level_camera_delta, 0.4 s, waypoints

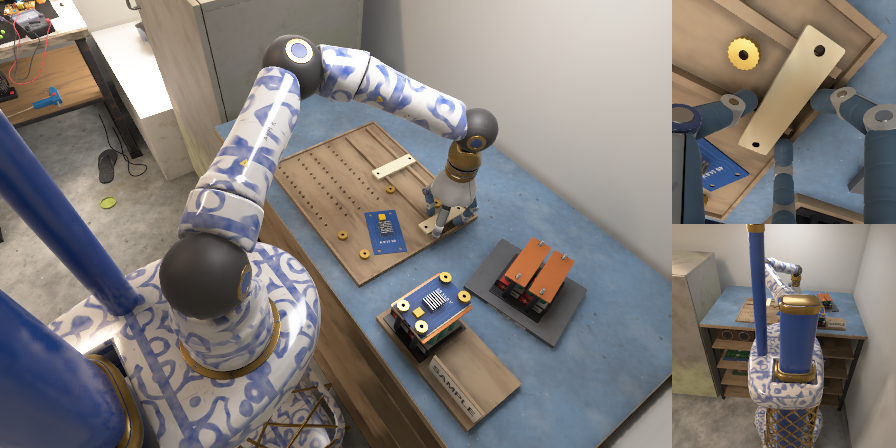R 245 719 569, -1 100 0, 57 0 -82, 50, tips 0 -33 147, 29 16 146, -29 16 147. Base. Camera 1597, 1 79 61, 100 -2 0

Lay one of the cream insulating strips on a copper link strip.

R500500500500500500487t500503500i493497500m508496500 B500500500
